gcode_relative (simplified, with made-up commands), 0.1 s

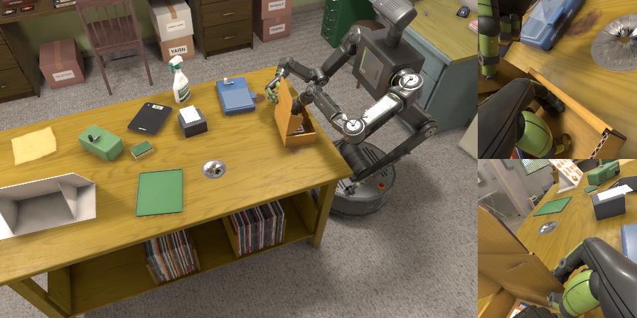R 539 -85 892, 7 86 -51, 100 -8 1, 2, tips 12 28 123, 22 44 123, 7 45 123, -10 42 59, -21 41 54. L 467 -65 778, 1 2 -100, -86 52 0, 32, tips 14 -24 124, 24 -70 125, 6 -71 125, -10 -40 66, -21 -39 60. Base. Camera 1122 1221 2125, -18 -62 -76, -95 31 -3

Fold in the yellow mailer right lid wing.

T1 G91 G1 X0.0 Y0.0 Z0.0 A0.0 B0.0 C0.0 S0.0
T1 M100 (thumb) -0.9 2.4 -0.4
T1 M100 (index) 0.4 -1.2 -0.3
T1 M100 (little) -0.1 -0.3 -1.2
T2 G91 G1 X0.0 Y0.0 Z0.0 A0.0 B0.0 C0.0 S38.8
